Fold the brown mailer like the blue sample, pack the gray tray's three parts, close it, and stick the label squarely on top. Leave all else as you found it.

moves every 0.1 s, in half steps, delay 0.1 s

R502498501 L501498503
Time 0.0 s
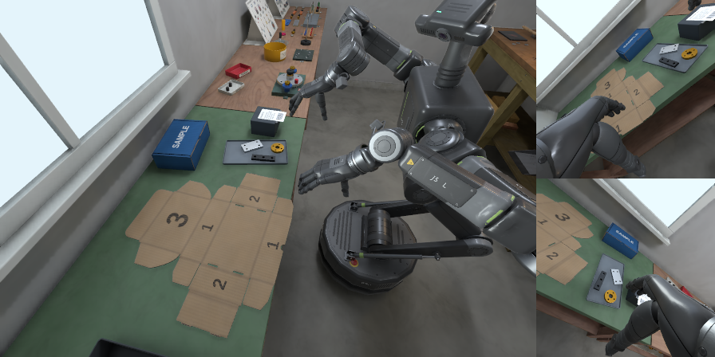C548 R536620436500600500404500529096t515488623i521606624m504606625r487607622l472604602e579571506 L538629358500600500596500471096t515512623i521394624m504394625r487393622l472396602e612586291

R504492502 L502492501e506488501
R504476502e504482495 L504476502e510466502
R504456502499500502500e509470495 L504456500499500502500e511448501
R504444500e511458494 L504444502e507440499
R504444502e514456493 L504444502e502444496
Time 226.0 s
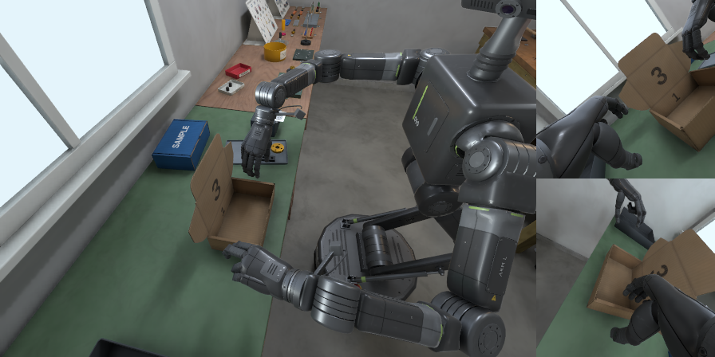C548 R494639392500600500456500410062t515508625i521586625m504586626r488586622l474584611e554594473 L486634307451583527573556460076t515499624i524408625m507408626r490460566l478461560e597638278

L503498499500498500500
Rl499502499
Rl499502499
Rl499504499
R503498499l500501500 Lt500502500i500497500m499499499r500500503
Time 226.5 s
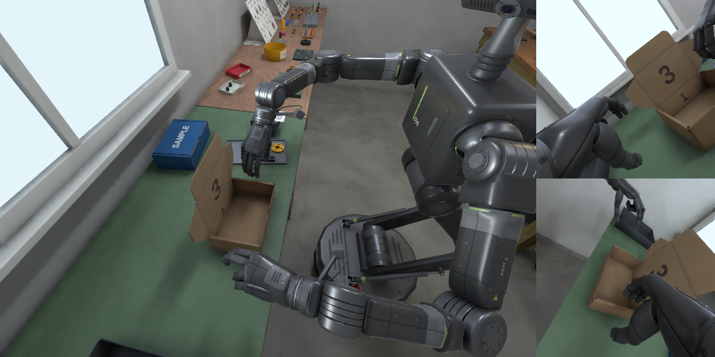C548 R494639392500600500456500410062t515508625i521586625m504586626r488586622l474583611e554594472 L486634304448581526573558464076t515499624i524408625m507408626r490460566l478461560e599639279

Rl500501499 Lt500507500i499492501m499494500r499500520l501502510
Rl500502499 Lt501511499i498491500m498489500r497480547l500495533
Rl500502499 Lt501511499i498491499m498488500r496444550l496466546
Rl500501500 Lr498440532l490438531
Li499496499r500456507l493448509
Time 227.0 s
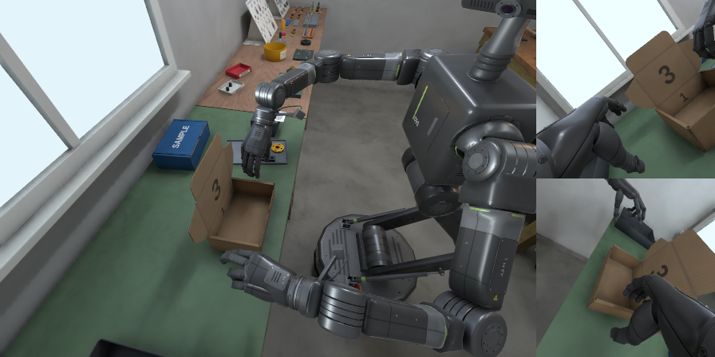C548 R494639391500600500456500410062t515508625i521586625m504586626r488586622l474583611e554594472 L486634305448581526573558464096t515509624i522398625m505397626r487439615l478454596e599639279

L502496501r501483498l499472495
Rl499502499 Lr500492498l501488494
Rl499502499
R502498504
Rl500501500 L502498504 B500501500
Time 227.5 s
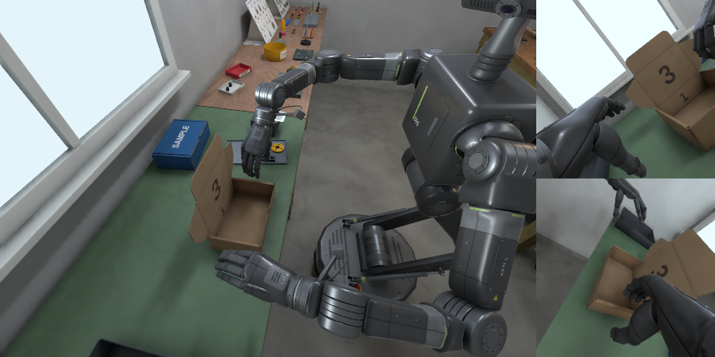C548 R494639391500600500456500410062t515508625i521586625m504586626r488586622l474583611e554594472 L486634304448581526573558464096t515512623i521394624m504394625r487393622l473399604e599639279

R504498505l499506498 L504498505 B500502499
R504498505 L505498506 B500504498
R503498507e502494504 L505496506500498500500 B500505498
R502498508l500501500e503492507 L506496509 B500506498
R502496511 L508498510 B499506498
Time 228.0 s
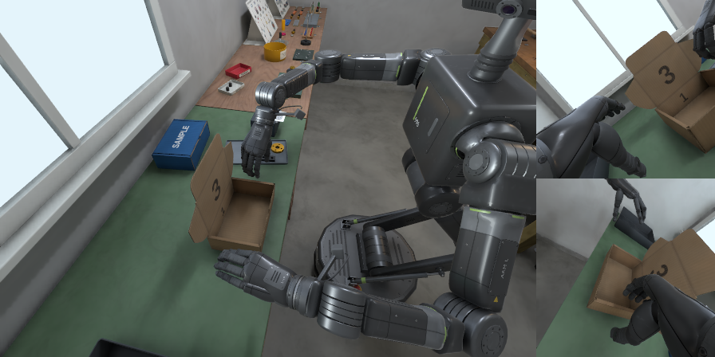C548 R494639391501600500456500410062t515508625i521586625m504586626r488586622l474584610e554593472 L486634304448581527573558464096t516512623i521394624m504394625r487393622l473399604e598639277

R504498512500498500500 L508498513 B499508497
R505496513l499502499 L508496513500498500500 B500509497
R504498512500498500500l499502499 L508498513 B500510496
R503500514500498500500 L509500516500498500500 B499510496
R505498518l500501500 L509496518 B499511496
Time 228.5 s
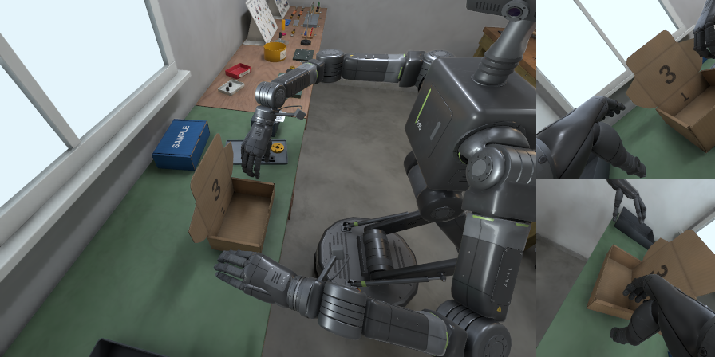C548 R494639391500600500456500410062t515508625i521586625m504586626r488586622l473584611e555593470 L486634304449582526573558464096t516512623i521394624m504394625r487393622l473399604e598640274

R506496520500498500500l500501500 L512494518500498500500 B500512496
R504498519500498500500 L512496518500498500500 B500513495
R502500518500498500500l500502499 L511500519500498500500 B499514494
R504498519500498500500 L511498519500498500500 B499515494
R506496520500496500500 L513496520500498500500 B499515495
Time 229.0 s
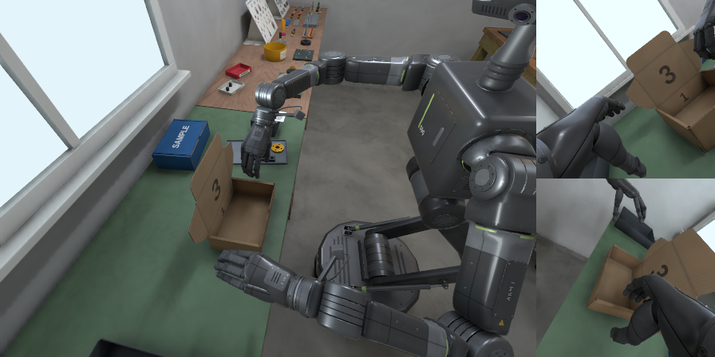C548 R494639391500600500456501410062t515508625i521586625m504586626r488586622l474584611e558594467 L486634304449582527573558464096t516512623i521394624m504394625r487393622l473399604e596642267

R505496522l500501500 L512496522500498500500 B499515495
R504498524l498505498 L513498525499496502500 B499516494
R504498524500498500500 L513498525 B500517493
R505498522500496500500 L512498522500498500500 B500517493
R504498521l500501500 L513498522500498500500 B499516494
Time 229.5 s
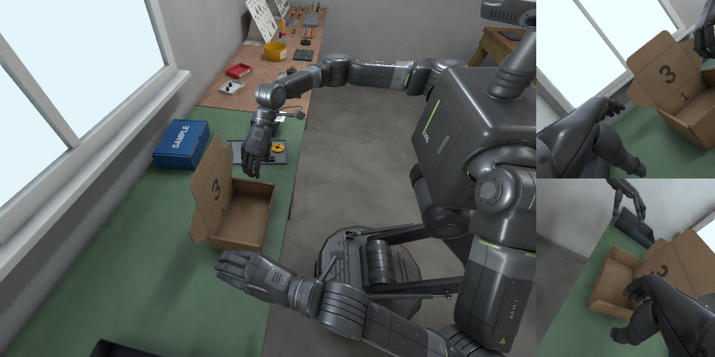C548 R494639391501600500456501410062t515508625i521586625m504586626r488586622l473584611e560594464 L486634304448581526573558464096t516512623i521394624m504394625r487393622l473399604e595644263

R504498524500498500500 L514498523500498500500 B499516494
R506498525499498502500 L516496524500496500500 B499517494
R506498525500496500500l500502499 L514496524 B499517494
R506498522500496500500l500502499 L512498523500498500500 B499517494
R503496523 L511498520500498500500 B500516494
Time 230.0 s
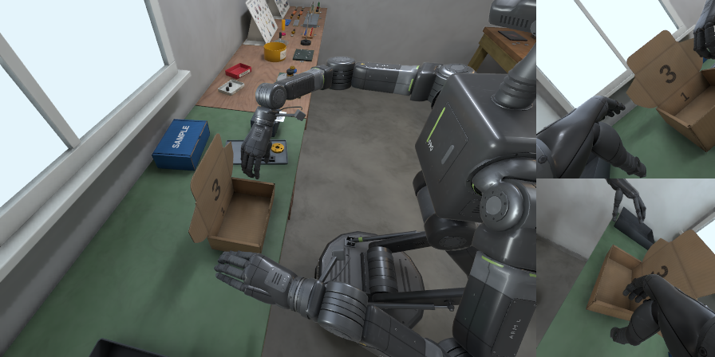C548 R494639390500600500456500410062t515508625i521586625m504586626r488586622l473585610e563595460 L486634304448581526573558464096t516512623i521394624m504394625r487393622l473398604e592647257

R505498524500498500500l500501500 L513496521500498500500 B500516493
R505498524l500501500 L514496524500498500500 B499516494
R504498523500496500500 L513496521500496500500 B499516494
R506496519l499502499 L513498518 B499515495
R505498521l499502499e506494510 L512498520 B500514494
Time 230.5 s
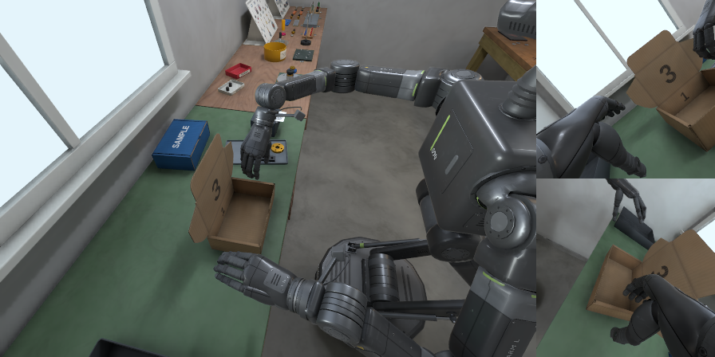C548 R494639390500600500456500410062t515508625i521586625m504586626r488586622l474584611e566596456 L486634303448581526573558464096t516512623i521394624m504394625r487393622l473398604e588649253

R504498518500498500500 L512498520500498500500 B500513495
R503498520l500501500 L510496519 B499513495
R504498518500498500500l500501500 L510496519499498502500 B499512496
R505498516500498500500l499505498 L510496514 B500511496
R504498513 L511498514500498500500 B500510496
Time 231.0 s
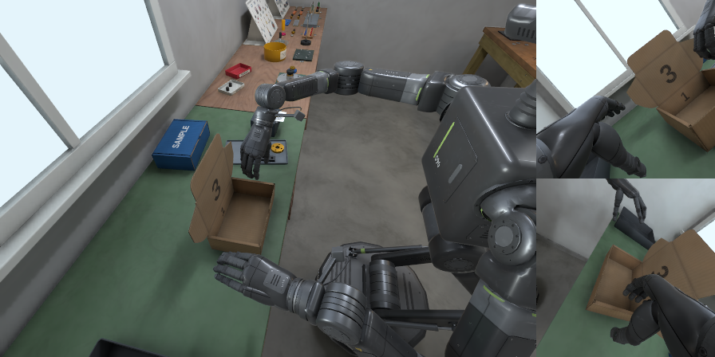C548 R494639390500600500456501410062t515508625i521586625m504586626r488586622l474583611e568595452 L486634303448581527573558464096t516512623i521394624m504394625r487393622l473398604e585652250

R503500515500498500500l500502499 L508498515 B499510496
R504498513l500501500 L509498513500498500500 B499509497
R504496511l500501500 L509496509 B500507497
R504496509 L507496508 B500506497
R502498510498498499500l499502499 L504498509 B500506498
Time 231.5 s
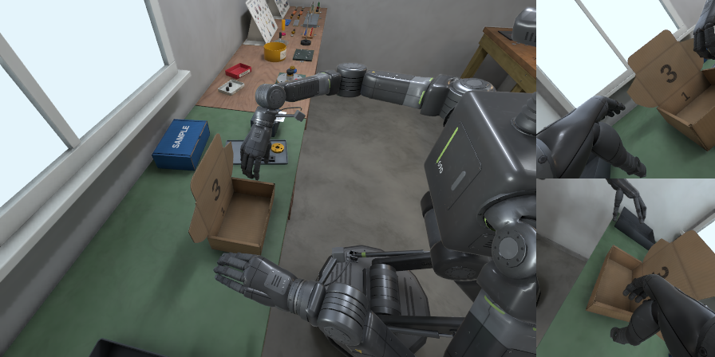C548 R494639390500600501456501410062t515508625i521586625m504586626r488586622l474584611e569595449 L486634303448581526573558465096t515512623i521394624m504394625r487393622l473398603e583654248

R503498508l499502499 L505498507 B500505499
L504498504500498500500
R503498504l500501500 B500501499
Rl500501500 L504496506
L503496504
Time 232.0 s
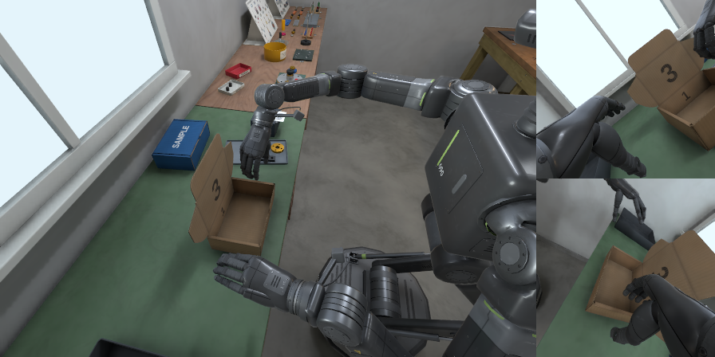C548 R493639390501600500456500410062t515508625i521586625m504586626r488586622l473583611e570596448 L486634303448581526573558465096t515512623i521394624m504394625r487393622l472397603e582654247

Rl500502499
hold
hold
Rl500501500
Rl498506498
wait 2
R502496501l500501500 L502496501
R502494501e498504504 L502494501e492506498
Re497510505 Le484514497
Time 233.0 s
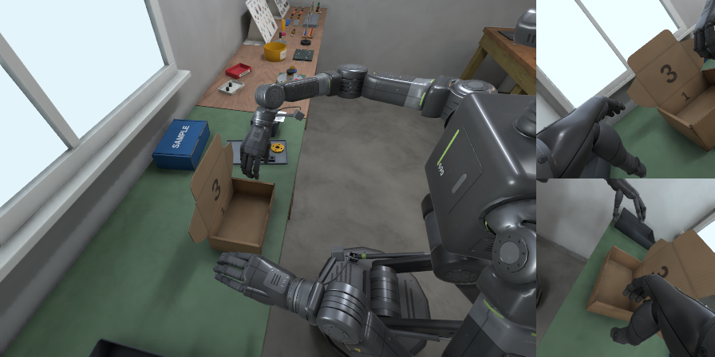C548 R494639390501600500456500410062t515508625i521586625m504586626r488586622l473584611e570596448 L486634303448581526573558465096t515512623i521394624m504394625r487393622l472397603e581654247

Rl500502499e496518509 Le476524495
Re493520510 Le471526495
Re493522510 Le470526494
R503496499l500501500e494518508 L503496499e472522493
R504500500l500501500e495514506 L504498500e480518495
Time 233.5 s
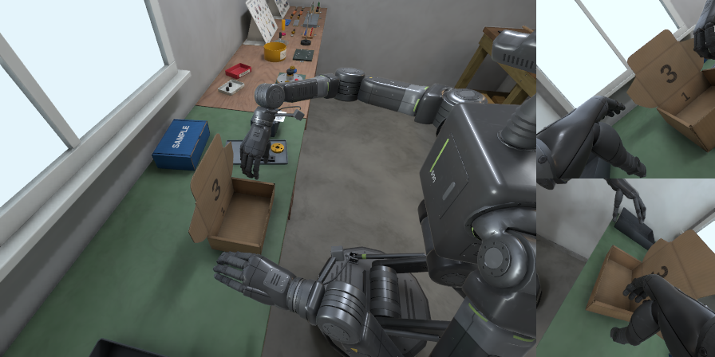C548 R493639390501600500456500410062t515508625i521586625m504586626r488586622l474583611e568601450 L486634303448581526573558465096t515512623i521394624m504394625r487393622l472397603e574661246

Re496508503 Le487510498
Rl499502499
hold
hold
Rl500501500
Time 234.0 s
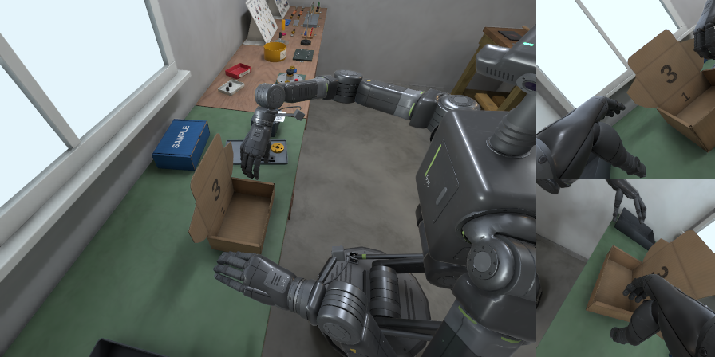C548 R494639390501600500456500410062t515508625i521586625m504586626r488586622l474583611e568602450 L486633303448581526573558465096t515512623i521394624m504394625r487393622l472397603e573662246

Rl499506498
E497500
R502498501 L502498501 E480500
Rl500501500 E451499
E418499
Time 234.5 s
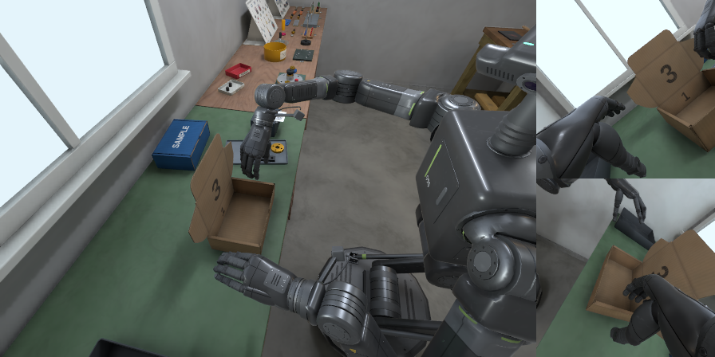C548 R494639390501600500456500410062t515508625i521586625m504586626r488586622l473585610e568602450 L486634303448581526573558465096t515512623i521394624m504394625r487393622l472397603e573662246

E389498
Rl499502499 E374498
Rl499502499 E373498
E388498
Rl500501500 E417499
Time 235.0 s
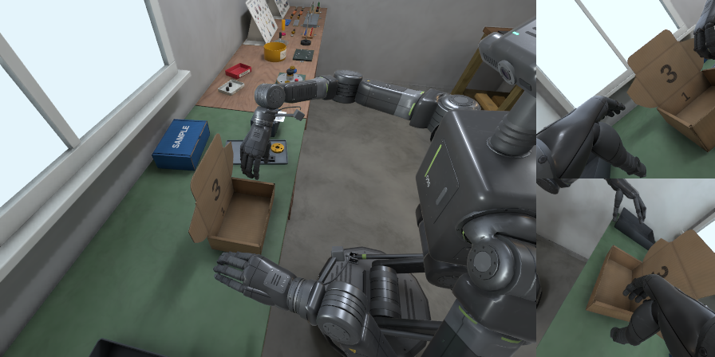C548 R494639390501600500456500410062t515508625i521586625m504586626r488586622l473584611e568602450 L486634303448581526573558465096t515512623i521394624m504394625r487393622l472397603e573662246

Rl500501500 E451499
hold
Rl500502499
hold
hold
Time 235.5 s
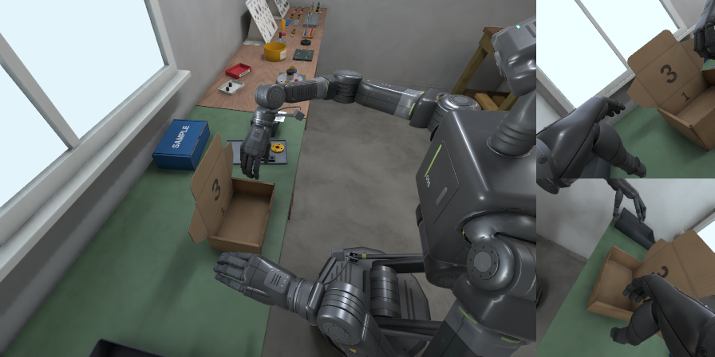C548 R494639390501600500456500410062t515508625i521586625m504586626r488586622l473584611e568602450 L486634303448581526573558465096t515512623i521394624m504394625r487393622l472397603e573662246

Rl500501500
Rl499505498
Rt500503500i500496500m500496500r500496500l498504498
R507498501t500504500i500495500m500495500r500495500l499498499
R512496512500498500500i500495500m500494500r500495500l499496499
R511496539500492500500t499504500i500495500m500495500r500495500
R508496567500486500500t499504500m500497499
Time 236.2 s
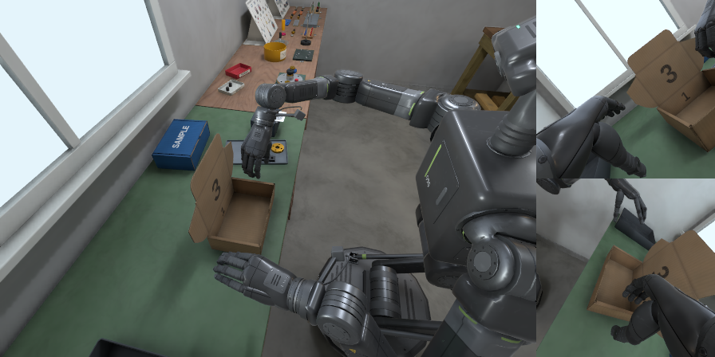C548 R495639391501600500457500410054t516511625i521581625m504581626r488582622l473580611e569602451 L486634303448581526573558465096t515512623i521394624m504394625r487393622l472397603e573662246

R505496590500480500500t500504500
R507496604500478500500t500503500i500498500m500498500
R507494609498476501500t500500499i500499500m500499500l500501500
R505498609501476502500t500501500l500500499e505492506
R503506606501478502500m500501500e497490499
